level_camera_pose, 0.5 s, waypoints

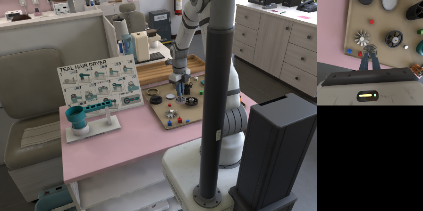R 71 632 1041, 1 100 -1, 72 0 69, 11. Base. Camera 771, -4 56 83, 100 6 0
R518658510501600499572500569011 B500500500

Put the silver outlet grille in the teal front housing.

R470647500501600499572500569000
